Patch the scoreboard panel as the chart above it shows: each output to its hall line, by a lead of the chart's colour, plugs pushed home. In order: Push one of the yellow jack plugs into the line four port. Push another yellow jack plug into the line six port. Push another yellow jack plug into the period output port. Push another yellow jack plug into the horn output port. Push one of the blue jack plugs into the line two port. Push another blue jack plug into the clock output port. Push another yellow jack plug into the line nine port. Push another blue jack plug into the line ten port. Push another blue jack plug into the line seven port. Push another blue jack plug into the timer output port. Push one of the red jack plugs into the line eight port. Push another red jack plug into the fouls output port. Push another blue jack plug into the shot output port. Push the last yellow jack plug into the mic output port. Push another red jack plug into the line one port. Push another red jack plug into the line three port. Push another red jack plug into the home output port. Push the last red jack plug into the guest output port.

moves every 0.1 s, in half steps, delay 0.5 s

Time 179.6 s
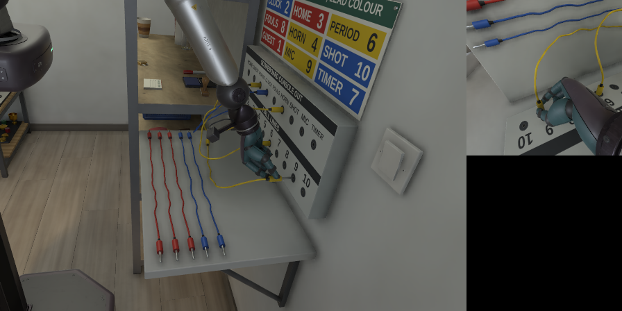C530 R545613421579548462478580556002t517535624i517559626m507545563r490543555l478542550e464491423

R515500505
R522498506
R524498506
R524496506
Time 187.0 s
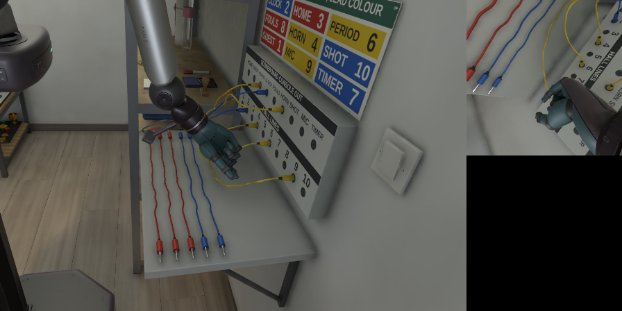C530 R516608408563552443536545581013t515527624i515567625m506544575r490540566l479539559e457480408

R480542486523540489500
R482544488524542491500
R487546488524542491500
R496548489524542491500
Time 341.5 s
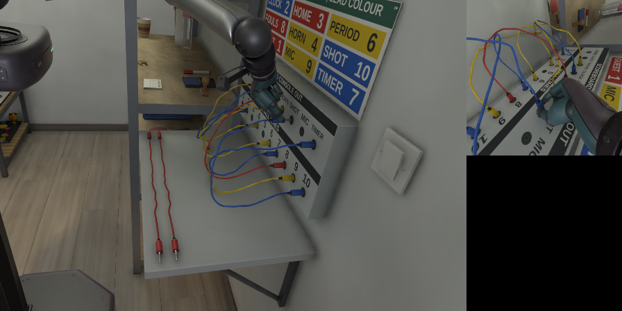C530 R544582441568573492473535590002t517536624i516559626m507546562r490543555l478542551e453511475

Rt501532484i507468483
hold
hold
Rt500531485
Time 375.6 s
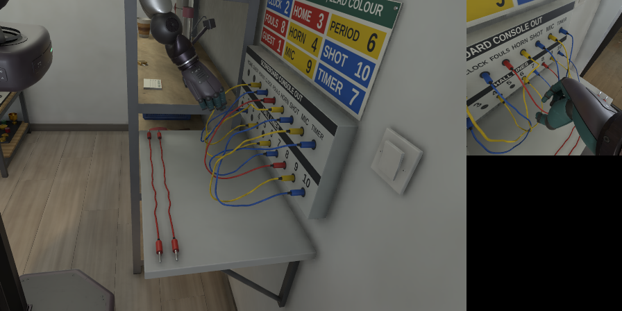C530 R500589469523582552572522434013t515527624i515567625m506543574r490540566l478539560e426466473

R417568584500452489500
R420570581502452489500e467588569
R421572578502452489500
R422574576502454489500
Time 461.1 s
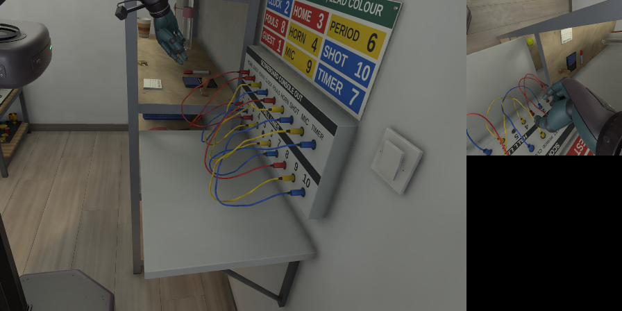C530 R474568496569570482470551581025t515519624i515575626m506544574r490540566l478539560e417445443

hold
hold
hold
hold
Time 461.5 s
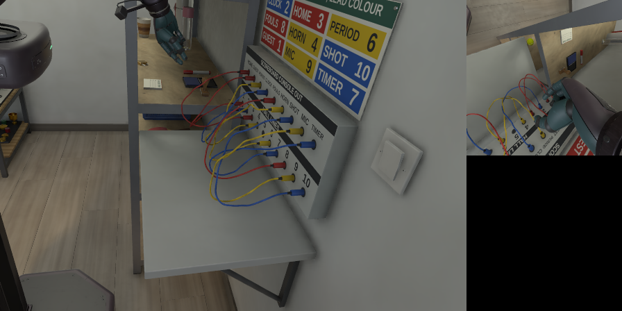C530 R474568496569570482470551581025t515519624i515575626m506544574r490540566l478539560e417445443

hold
hold
hold
hold
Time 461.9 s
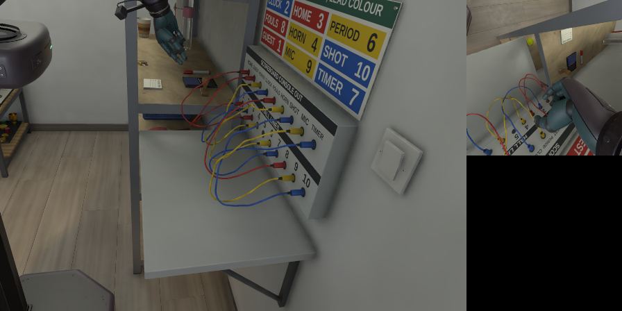C530 R474568496569570482470551581025t515519624i515575626m506544574r490540566l478539560e417445443

done
